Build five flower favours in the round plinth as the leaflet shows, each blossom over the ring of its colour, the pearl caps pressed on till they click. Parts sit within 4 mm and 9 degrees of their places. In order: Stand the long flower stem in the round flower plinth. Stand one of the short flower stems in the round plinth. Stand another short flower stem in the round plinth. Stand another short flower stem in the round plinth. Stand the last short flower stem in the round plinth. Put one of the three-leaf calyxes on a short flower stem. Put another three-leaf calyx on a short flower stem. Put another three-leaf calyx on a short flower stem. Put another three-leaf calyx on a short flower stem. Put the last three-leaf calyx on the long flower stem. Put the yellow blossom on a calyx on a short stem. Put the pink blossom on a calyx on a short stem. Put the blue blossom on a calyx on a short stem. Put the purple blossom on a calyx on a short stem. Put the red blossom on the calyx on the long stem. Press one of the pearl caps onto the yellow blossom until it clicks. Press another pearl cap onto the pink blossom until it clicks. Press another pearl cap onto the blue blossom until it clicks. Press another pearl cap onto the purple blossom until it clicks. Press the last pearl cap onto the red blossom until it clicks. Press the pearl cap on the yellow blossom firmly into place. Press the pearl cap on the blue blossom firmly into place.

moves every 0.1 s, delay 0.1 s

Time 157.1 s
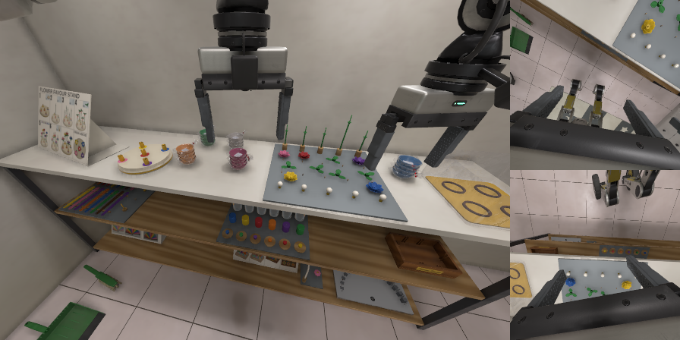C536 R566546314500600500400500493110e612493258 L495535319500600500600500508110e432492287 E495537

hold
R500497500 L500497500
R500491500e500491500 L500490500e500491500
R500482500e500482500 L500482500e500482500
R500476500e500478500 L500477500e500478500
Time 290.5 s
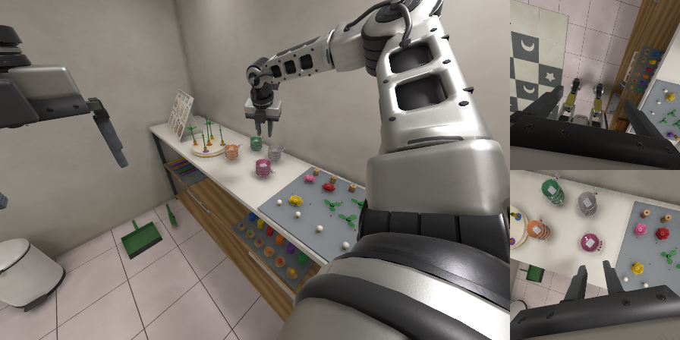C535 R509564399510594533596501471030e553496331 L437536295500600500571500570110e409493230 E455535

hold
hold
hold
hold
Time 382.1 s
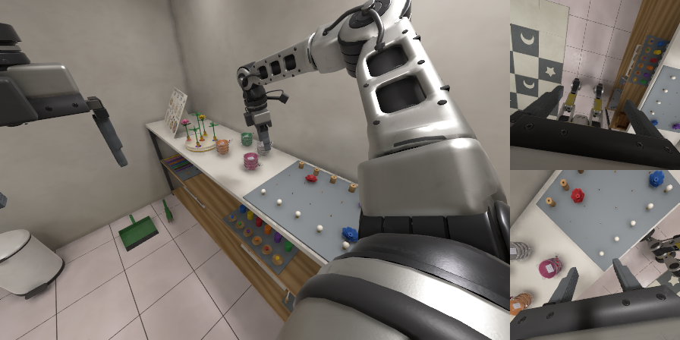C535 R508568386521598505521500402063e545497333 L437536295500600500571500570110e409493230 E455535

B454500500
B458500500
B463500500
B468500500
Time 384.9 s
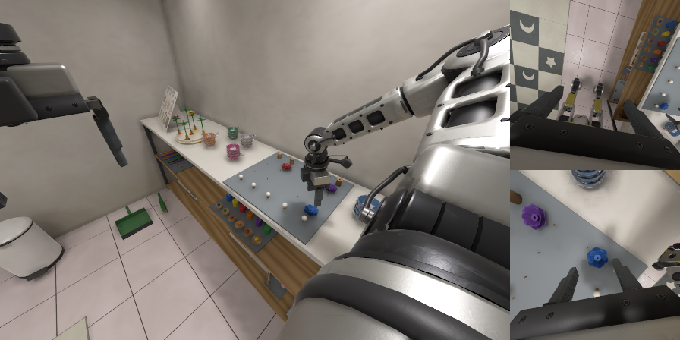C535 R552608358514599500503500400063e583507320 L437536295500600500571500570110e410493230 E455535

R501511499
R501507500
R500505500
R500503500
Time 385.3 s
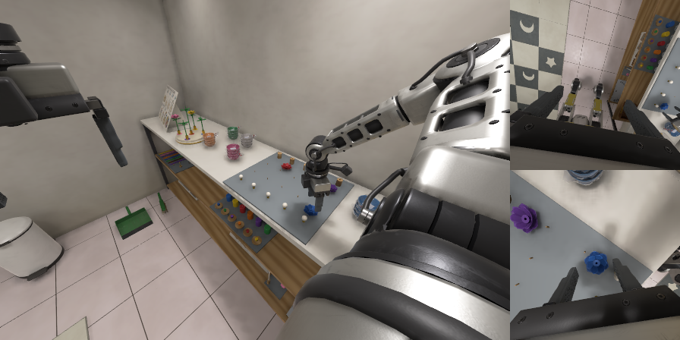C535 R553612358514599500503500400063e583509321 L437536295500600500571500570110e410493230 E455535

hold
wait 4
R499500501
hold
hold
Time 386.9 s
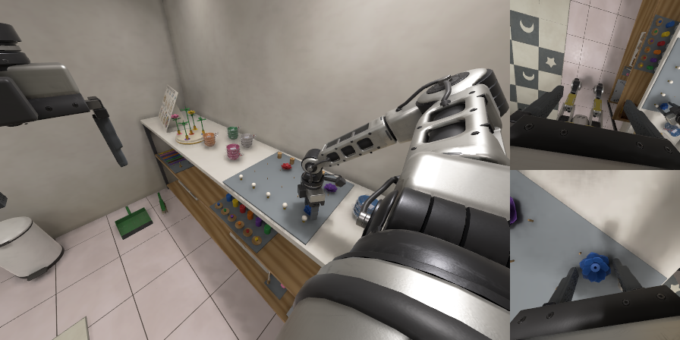C535 R551623358514599500503500400063e584519324 L437536295500600500571500570110e410493230 E455535

R500500500
hold
R500500500500500500460
R500500500500500500460
R500500500500500500460
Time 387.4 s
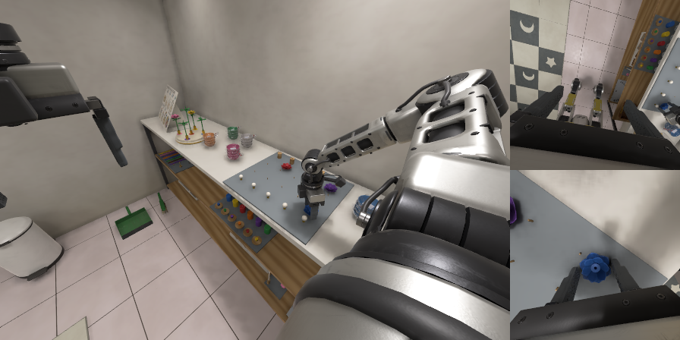C535 R551623358514599500503500400047e584519324 L437536295500600500571500570110e410493230 E455535

R500500500500500500490
R500495501500500500490
R499486502500500500490
R496476507500499500500
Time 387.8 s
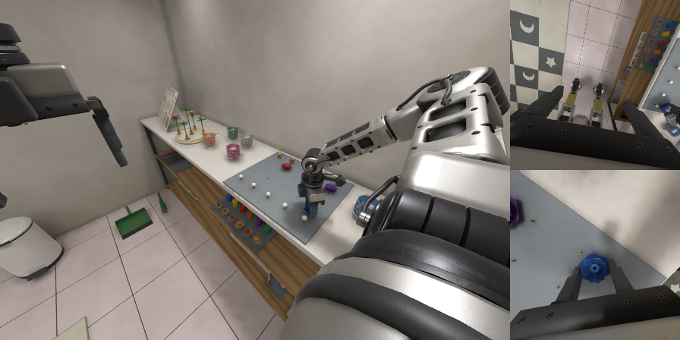C535 R551620358514599501503500400047e584517323 L437536295500600500571500570110e410493229 E455535

R492467515500498500500
R489461522500496500500
R488460525499496500500
R487461527500496500500
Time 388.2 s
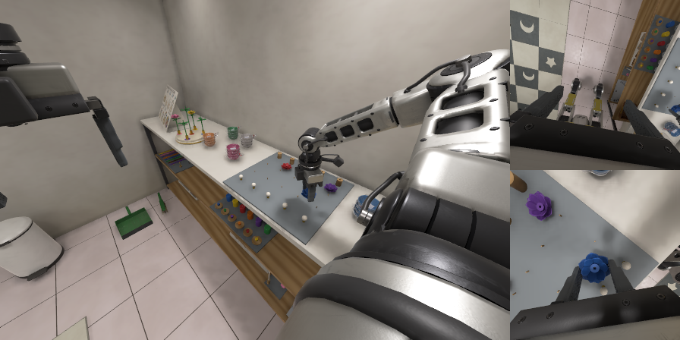C535 R547603367514599501508500400047e583513322 L437536295500600500571500570110e410493230 E455535

R486462528500496500500
R486462528500496500500
R487463528500496499500
R487463528500495499500
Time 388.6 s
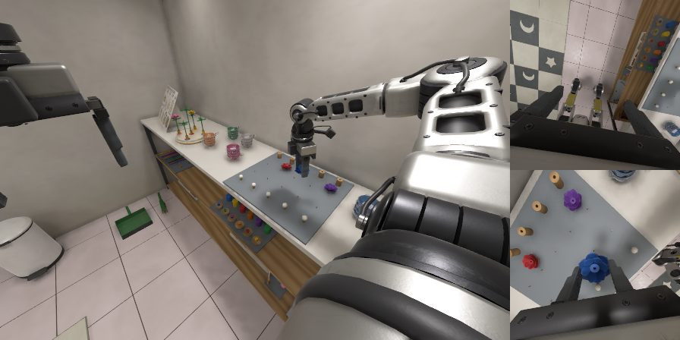C535 R541587379514599501514499401047e579513326 L437536295500600500571500570110e409493230 E455535

R486464527500495500500
R487470523501496501500
R491479516
R495488509501499500500
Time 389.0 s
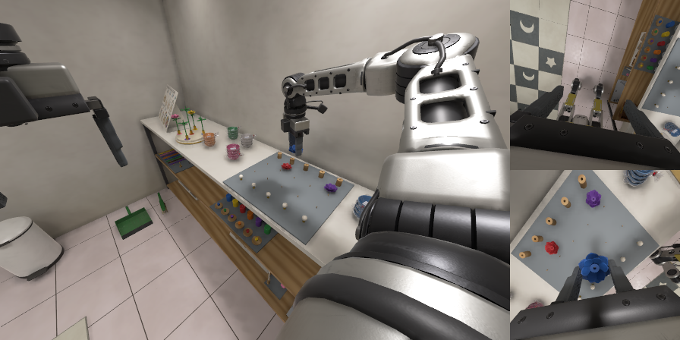C535 R536574389514599502520500402047e569507330 L437536295500600500571500570110e410493230 E455535

R498495504
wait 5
R501500500
hold
hold
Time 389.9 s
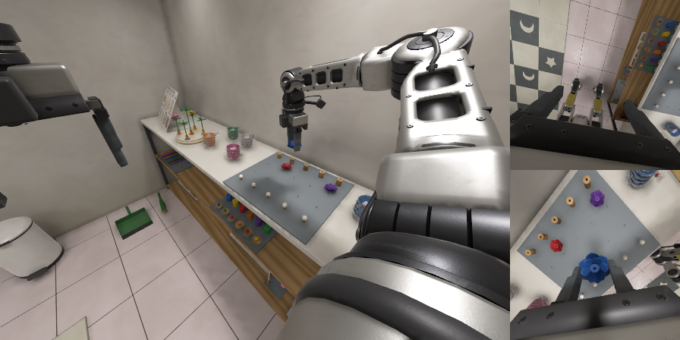C535 R535572390514599503520500402047e568506330 L437536295500600500571500570110e410493230 E455535

hold
B502500500
B506500500
B512500500
B519500500
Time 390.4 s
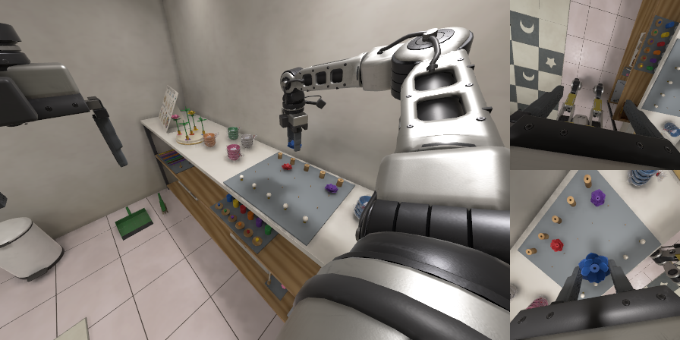C535 R535572390514599503520500402047e568506330 L437536295500600500571500570110e409493230 E455535

B526500500
B532500500
B537500501
B542500501
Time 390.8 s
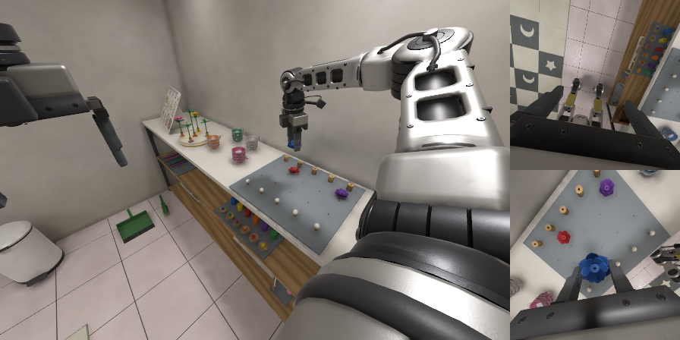C535 R535572390514599503520500402047e568506330 L437536295500600500571500570110e409493230 E455535

B547500500
B552500500
B557500500
B561500501
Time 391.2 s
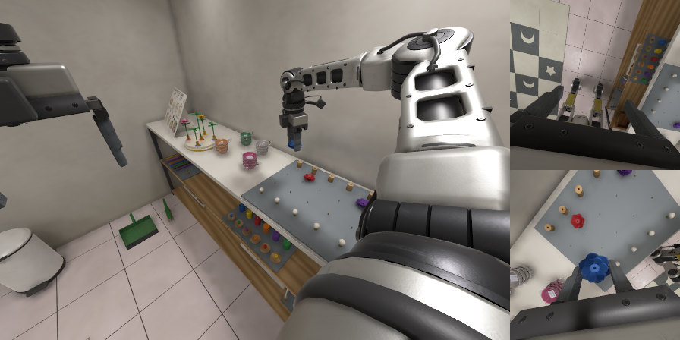C535 R535572390514599503520500402047e568506330 L437536295500600500571500570110e409493230 E455535

B564500501
B566500501
B568500500
B570500500
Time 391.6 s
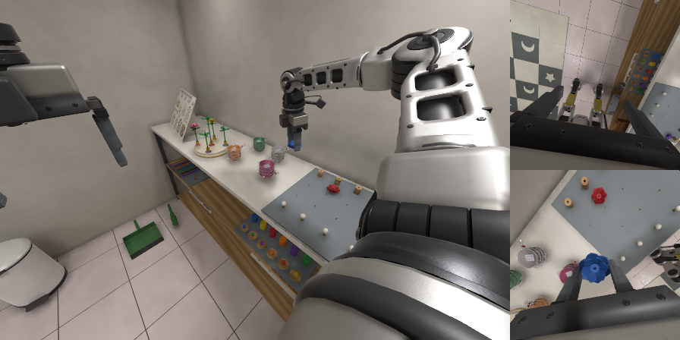C535 R535572390514599503520500402047e568506330 L437536295500600500571500570110e409493230 E455535

B571500500
B572500501
B572500501
B571500501
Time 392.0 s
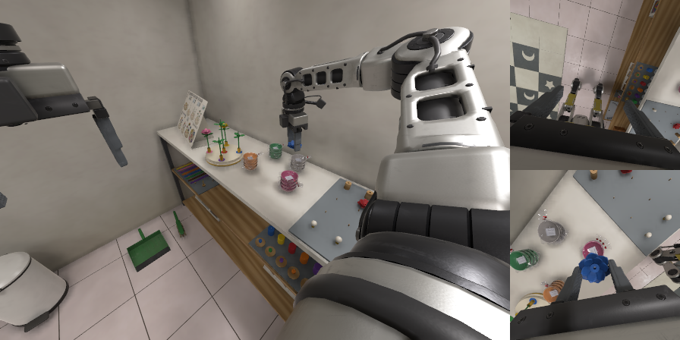C535 R535572390514599503520500402047e568506330 L437536295500600500571500570110e410493230 E455535

B569500500
B568500500
B565500501
B562500501
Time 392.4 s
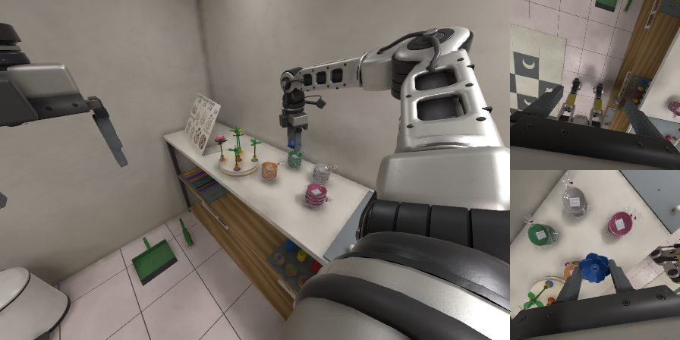C535 R535572390514599503520500402047e568506330 L437536295500600500571500570110e410493229 E455535

B559500500
B555500500
B551500501
B546500501
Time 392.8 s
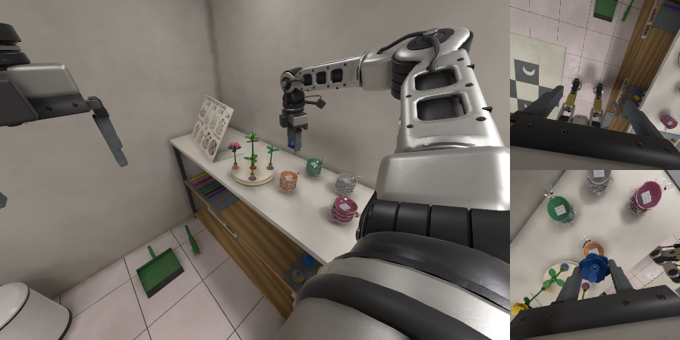C535 R535572390514599503520500402047e568506330 L437536295500600500571500570110e410493229 E455535

B540500500
B535500500
B529500500
B523500500
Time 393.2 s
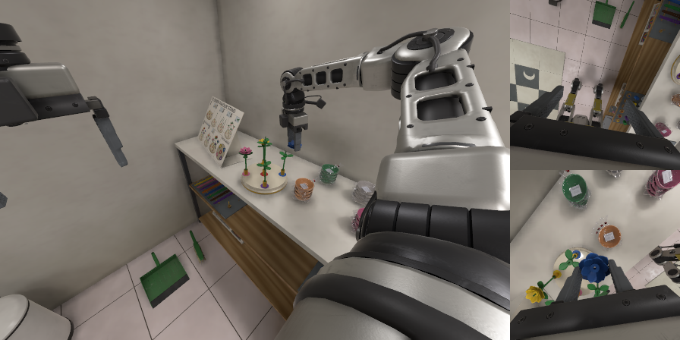C535 R536572390514599503520500402047e568506330 L437536295500600500571500570110e410493229 E455535

B516500500
B510500500
hold
hold
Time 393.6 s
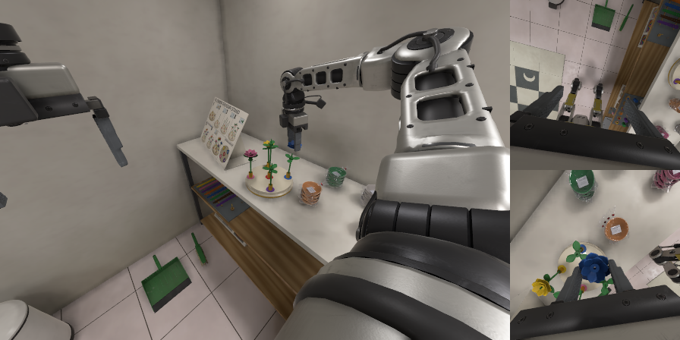C535 R536572390514599503520500402047e568506330 L437536295500600500571500570110e410493229 E455535

hold
R503503502500499500500
R505507504500498500500
R505510503500498500500
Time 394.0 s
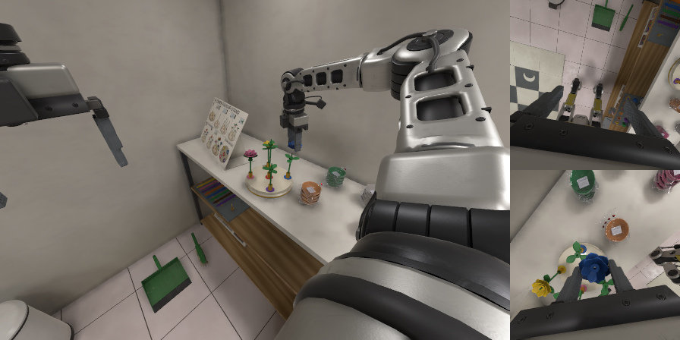C535 R537574391514599503522500402047e569507330 L437536295500600500571500570110e410493230 E455535

R502511501
R500510500
R500509500
R500507500
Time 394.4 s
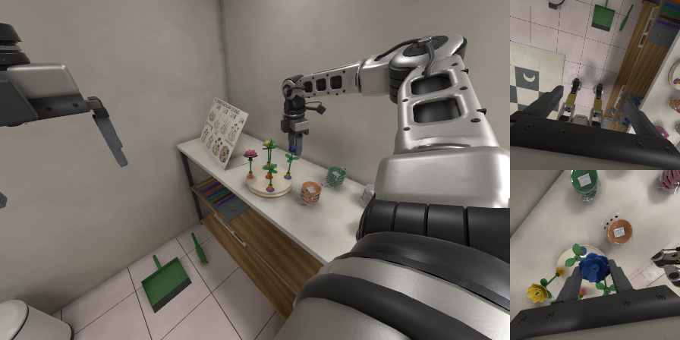C535 R537578391514599503523500403047e569508331 L437536295500600500571500570110e410493230 E455535

R500505500
R500503500
hold
hold
